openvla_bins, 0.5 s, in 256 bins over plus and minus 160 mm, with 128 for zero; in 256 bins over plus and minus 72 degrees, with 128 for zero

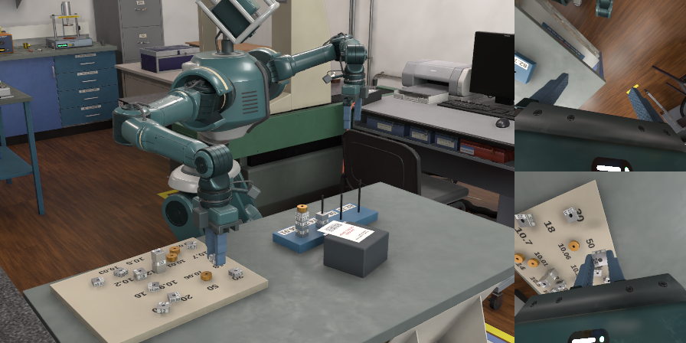R -86 177 1270, 0 95 32, 56 26 -79, 24. L 303 -161 1927, 1 95 32, 41 -30 86, 110. Base. Camera 678, -1 -95 -32

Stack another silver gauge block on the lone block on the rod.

187 84 191 128 124 127 41 128 128 128 128 128 128 255 128 128 128
